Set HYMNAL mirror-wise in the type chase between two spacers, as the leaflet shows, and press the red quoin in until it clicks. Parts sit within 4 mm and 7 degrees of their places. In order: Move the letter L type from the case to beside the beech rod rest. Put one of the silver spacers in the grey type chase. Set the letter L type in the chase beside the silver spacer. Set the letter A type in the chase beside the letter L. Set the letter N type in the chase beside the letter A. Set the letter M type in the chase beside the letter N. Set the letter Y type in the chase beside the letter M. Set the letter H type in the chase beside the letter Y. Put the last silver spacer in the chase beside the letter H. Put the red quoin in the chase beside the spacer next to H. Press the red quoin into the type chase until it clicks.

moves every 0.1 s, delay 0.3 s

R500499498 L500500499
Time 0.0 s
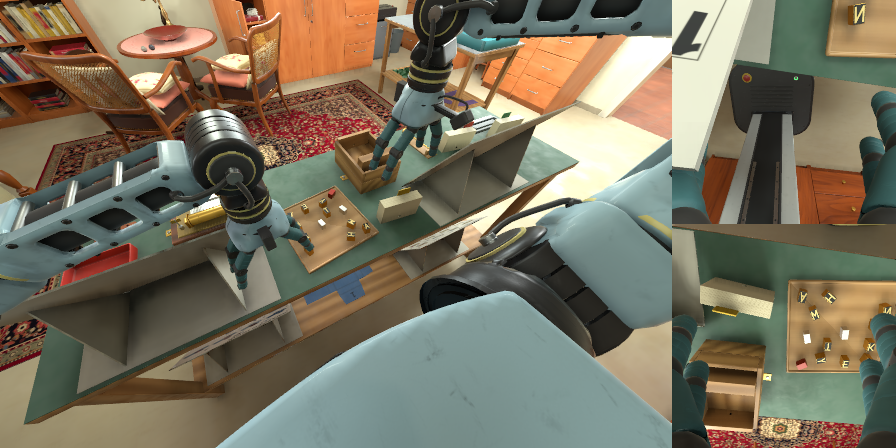C554 R536571345500600500418500443112t519434631i519566631m481566631r481434631e593507294 L472591300500600500583500557112t519566631i519434631m481434631r481566631e410549258 E465553

hold
R501500499499498502500
R503502500498496505500
R505504501497492509500e517522503 L500499498
R505508501496488514500e523534505
R502512500495483518500e527546508
R494517498494476522500e525556514
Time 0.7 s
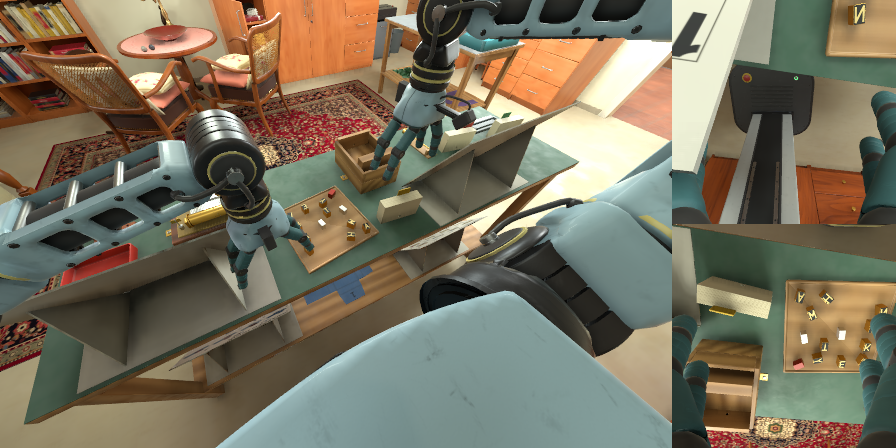C554 R537572345496600498420495440112t519434631i519566631m481566631r481434631e596510295 L472592300500600500583500556112t519566631i519434631m481434631r481566631e410549258 E465553

R483521496495469524500e519564521
R469524493496460527500e509570530 L499500499
R453524489499453528500e496571539
R441523485499450525500
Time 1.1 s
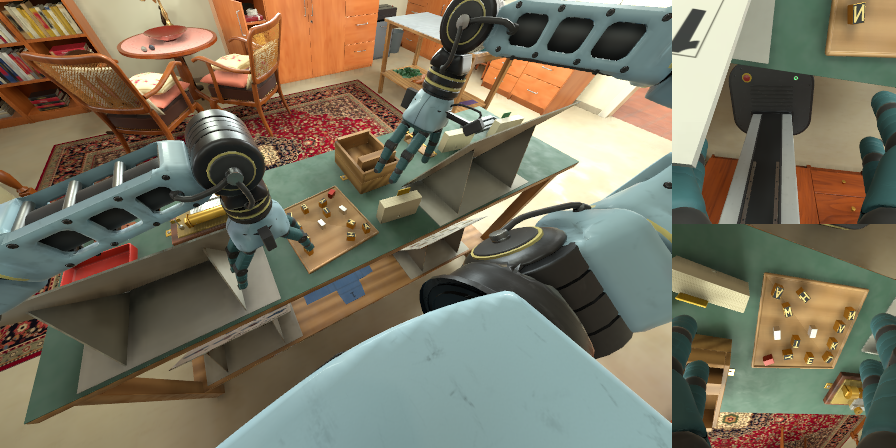C554 R536576345475596488439475425112t519434631i519566631m481566631r481434631e604527298 L472591300500600500583500556112t519566631i519434631m481434631r481566631e409549258 E465553

R435524484497456517500
R435526484496465504500e446553559
R437526485497471492500e435529557
R441521486503474483500e429498552
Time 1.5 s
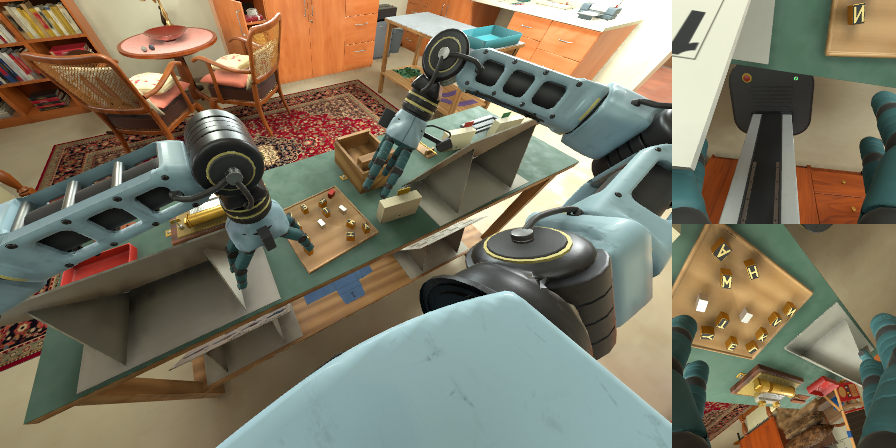C554 R519584342460586468493463408112t519434631i519566631m481566631r481434631e600549312 L472591300500600500583500556112t519566631i519434631m481434631r481566631e409549257 E465553

R449515489509475476500
R460508495517478471500
R470501503522482469500
R480493512527486469500e433457515
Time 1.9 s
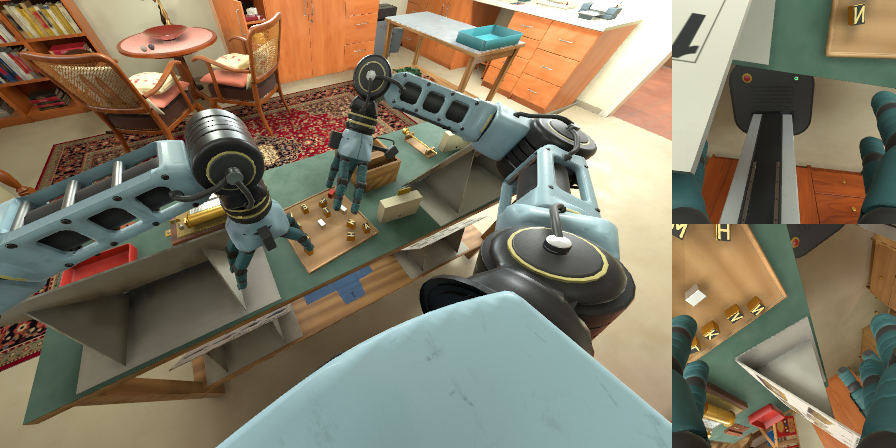C554 R500592337483589457518460410112t519434631i519566631m481566631r481434631e578555329 L472591300500600500583500556112t519566631i519434631m481434631r481566631e410549257 E465553

R488485519529490471500e444428502
R495478523529493474500e453425494
R501475524527497478500e462439489
R503475521523499482500e470460489
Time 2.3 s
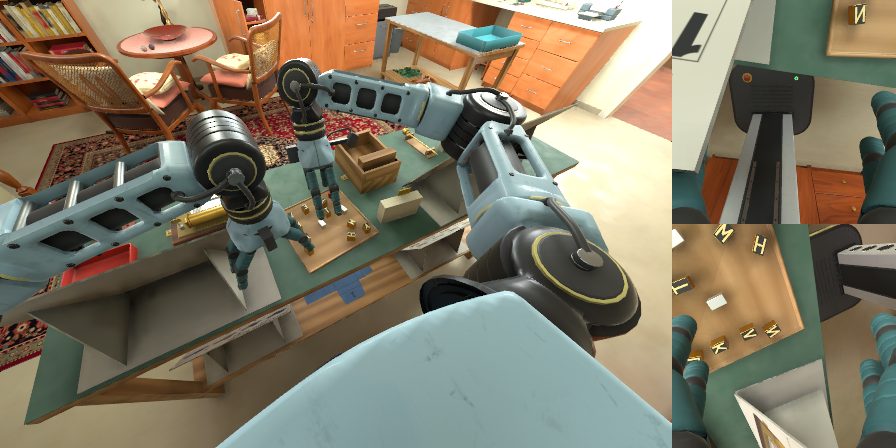C554 R493592340522596481525476406112t519434631i519566631m481566631r481434631e556544336 L473592300500600499583500556112t519566631i519434631m481434631r481566631e410549257 E465553

R503480516517500487500e479474491
R502487510511500492500e487485494
Re493491496
hold
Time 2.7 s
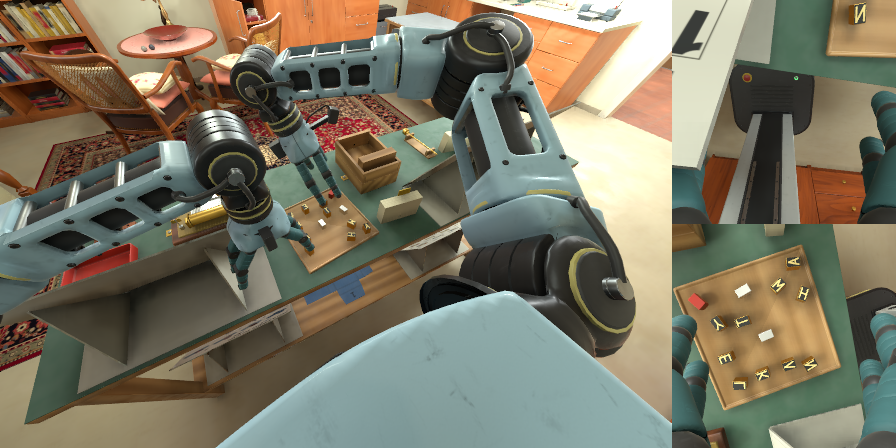C554 R494584348543590507524496403112t519434631i519566631m481566631r481434631e546527333 L473592300500600500583500556112t519566631i519434631m481434631r481566631e410549258 E465553

R500499498501500500500
hold
hold
hold
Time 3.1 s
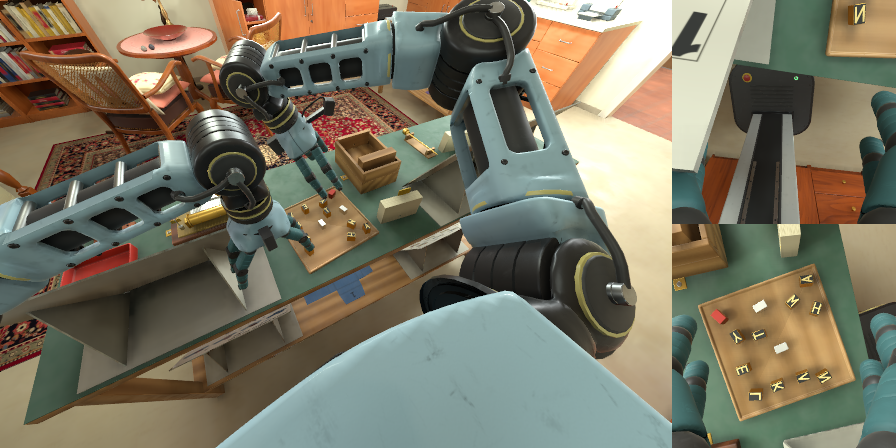C554 R494583350546588511524500403112t519434631i519566631m481566631r481434631e544525332 L473591300500600500583500556112t519566631i519434631m481434631r481566631e410549258 E465553

hold
hold
R500499497
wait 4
R498502499t500511500i500490500m500490500r500510500 L500492498t500489500i500511500m500511500r500489500
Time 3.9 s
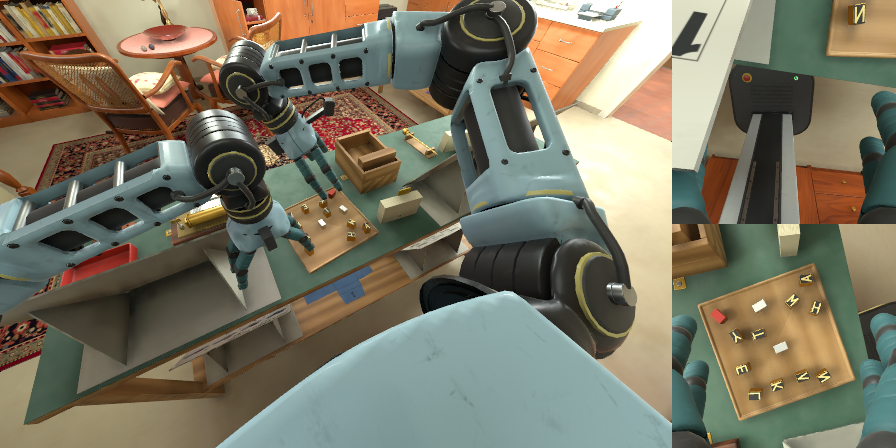C554 R494583349546588511524500403112t519434631i519566631m481566631r481434631e544525332 L473591300500600500583500556112t519566631i519434631m481434631r481566631e410549258 E465553

R496505500t500512500i500488500m500488500r500512500 L500484498t500488500i500512500m500512500r500488500
R495507500t500511500i500489500m500489500r500511500e491498499 L500469499t500489500i500511500m500511500r500488500e502476499
R494508501t500510499i500490499m500490499r500510499e490496498 L499457498t500489499i500511499m500511499r500489499e503460495
R493508501t500511500i500489500m500489500r500511500 L497447497501498500500t500489500i500511500m500511500r500489500e502452492
R492510501t500511500i500489500m500489500r500511500 L492445493501495501500t500488500i500511500m500511500r500489500e499451486
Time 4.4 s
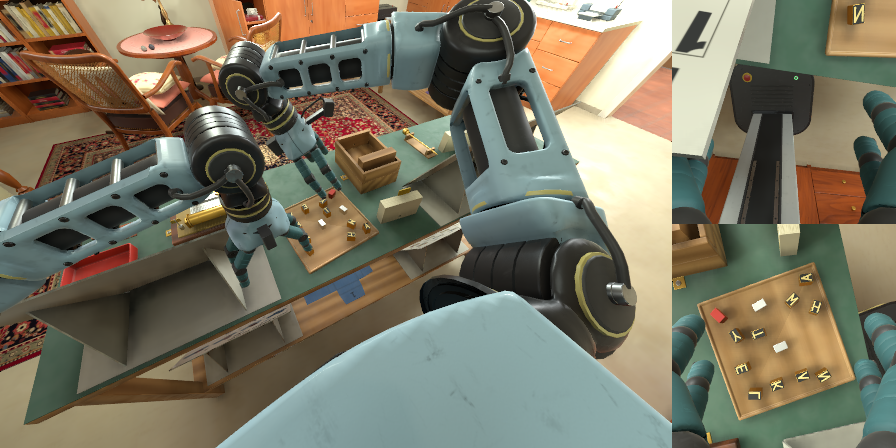C554 R494584349546588511524500403096t519444631i519557632m481557632r481443632e543525332 L473589300500600500583500556097t519556631i519443632m481443632r481557631e410546258 E465553

R489514501t500512500i500488500m500488500r500512500 L479452484503487502500t500488500i500512500m500512500r500488500e488456475
R487518503t500512500i500489500m500489500r500511500 L463462474505478505500t500488500i500511500m500511500r500488500e476464464
R485520504t500512500i500489500m500489500r500511500 L446474463507468507500t500488500i500511500m500511500r500488500
R483521503t500512500i500488500m500488500r500512500 L434483455508462510500t500488500i500512500m500512500r500488500e461477441
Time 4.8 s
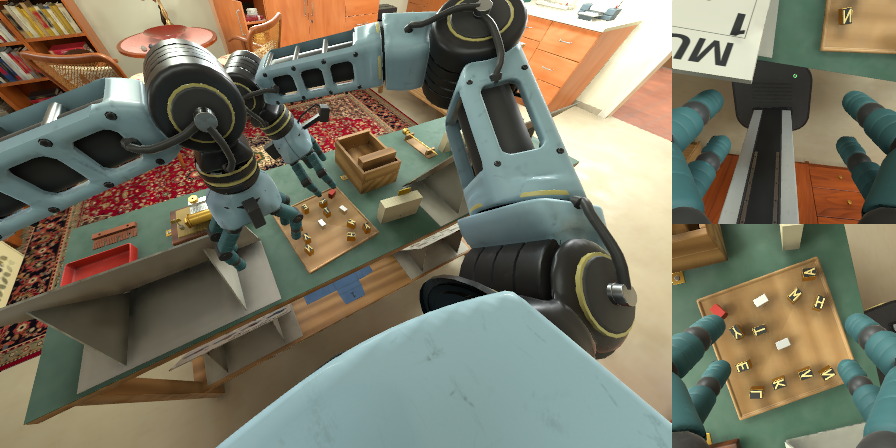C554 R491587350546588511524500403073t519456631i519545631m481545631r481455631e540525331 L471573299500600501581500559072t519543631i519455631m481455631r481545631e410531254 E465553

R483522503t500510500i500488500m500488500r500512500 L429488450507457512500t500493500i500512500m500512500r500488500e463478434
R484523503t500505500i500490500m500489500r500510500 L427490448506455513500t500495500i500510500m500510500r500495500e471476429
R484524504t500503500i500494500m500494500r500506500 L428491447504454514500t500496500i500505500m500505500r500494500e480477428
R484524505t500503499i500496499m500496499r500504499 L429491447502454515500t500496499i500504499m500504499r500495499e488478429
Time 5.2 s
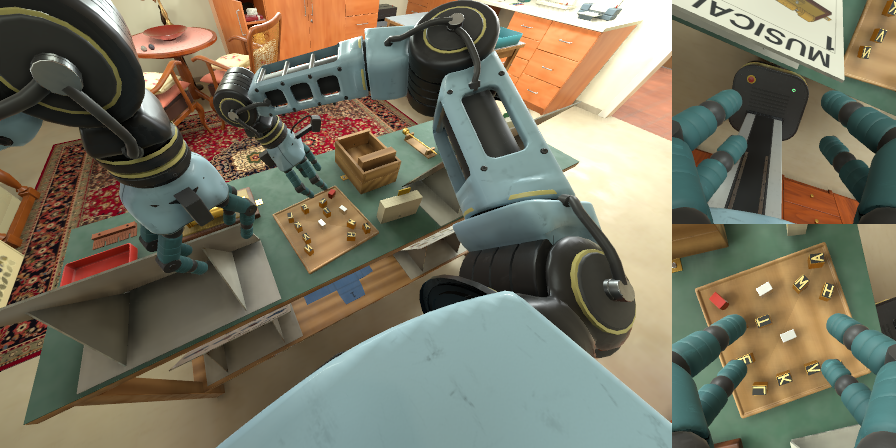C554 R487593352546588511524499403046t519471631i519533631m481533631r481467631e534528332 L454564288491599507557499582045t519529631i519468631m481468631r481532631e398522236 E465553

R483525505t500508498i500490497m500491497r500510497 L430491448500454515500t500491497i500512496m500512496r500486496e497479433
R483524505t500501500i500499500m500499500r500501500 L431491449498454515500t500499500i500502500m500502500r500498500e505478437
R484524505 L434491451496455514500t500502501e506485447
R486523504m500503501r500497501 L438491454495458514500e503495459
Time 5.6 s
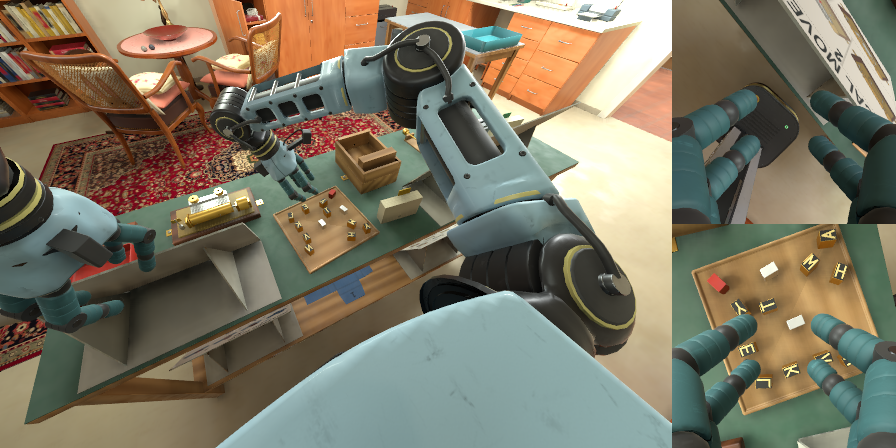C554 R481601354546588511524499403033t519476631i519525631m481525631r481475631e527533332 L431561272473596504510499599032t519524631i519475631m481475631r481525631e392515213 E465553

R488522504 L450493463495465511500i500497501m500497501r500503501e499503473
R489521503 L463495473496474509500
R490521503 L479497484497485506500i500499500m500499500r500501500
R491521503
